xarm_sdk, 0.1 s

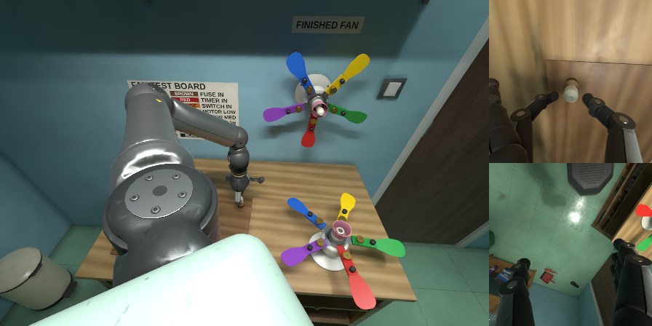R 522 -269 459, 0 0 -100, 0 100 0, 126, tips 0 -75 145, 23 74 147, 0 74 147, -23 74 147. L 328 601 70, 3 3 -100, -58 -81 -5, 37, tips 0 28 145, 23 -102 129, 0 -27 147, -23 -102 129. Base. Head 64 42. Camera 91 77 790, 32 66 -68, 90 -44 0
right.set_servo_cartesian([522.4, -269.0, 458.9, -179.9, -0.1, 180.0])
right.set_gripper_position(850)
right.move_thumb(0.0, -75.3, 145.1)
right.move_index(23.0, 73.6, 146.7)
right.move_middle(0.0, 73.6, 146.7)
right.move_ring(-23.0, 73.6, 146.7)
left.set_servo_cartesian([328.2, 601.1, 70.2, -177.3, -0.4, -35.5])
left.set_gripper_position(249)
left.move_thumb(0.0, 28.1, 144.8)
left.move_index(23.0, -102.4, 129.0)
left.move_middle(0.0, -26.6, 146.8)
left.move_ring(-23.0, -102.2, 129.1)
base.move(0.0, 0.0, 0.0)
head.move(63.8, 42.3)

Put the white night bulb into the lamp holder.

right.set_servo_cartesian([522.3, -269.1, 458.9, -180.0, -0.1, 180.0])
left.set_servo_cartesian([327.4, 600.7, 59.9, -177.2, -0.4, -35.5])
left.move_thumb(0.0, 28.2, 144.7)
left.move_index(23.0, -102.4, 128.9)
left.move_middle(0.0, -26.2, 147.0)
left.move_ring(-23.0, -102.3, 129.0)
base.move(-0.1, -0.1, 0.0)
